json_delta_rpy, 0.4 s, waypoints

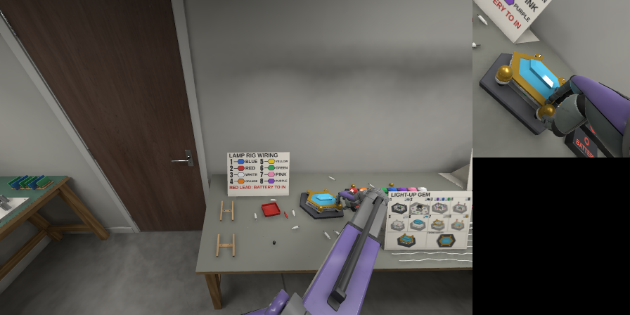R 496 -572 942, 0 -1 -100, 100 -1 0, 19, tips 14 30 122, 23 63 123, 6 64 123, -8 29 64, -17 31 56. Base. Camera 42 150 1703, 80 -17 -57, -21 -98 0

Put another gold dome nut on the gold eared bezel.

{"arm": {"position": {"x": -0.6, "y": 0.5, "z": -0.9}, "rotation": {"roll": 0.1, "pitch": 0.0, "yaw": -13.6}, "grip": 0.04, "thumb": {"thumb_x": 0.0, "thumb_y": 10.0, "thumb_z": -3.0}, "index": {"index_x": 0.0, "index_y": -6.0, "index_z": -1.0}, "middle": {"middle_x": -0.1, "middle_y": -4.2, "middle_z": -1.4}, "ring": {"ring_x": -0.3, "ring_y": -0.2, "ring_z": -1.0}, "little": {"little_x": 0.7, "little_y": -0.4, "little_z": 1.1}}, "base": {"forward": 0.1, "left": 0.1, "turn_left": 0.0}}
